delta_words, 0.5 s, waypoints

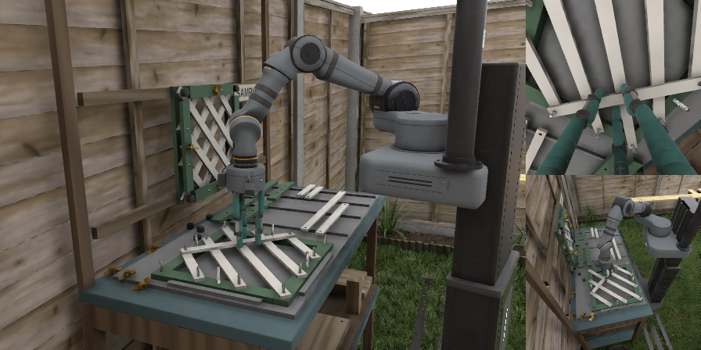R -48 428 1116, 0 100 0, -63 0 -78, 42. Base. Camera 476, 0 22 98, 100 1 0

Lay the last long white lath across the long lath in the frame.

R up 10 away 1 tipaway 0 open 6 B500500500
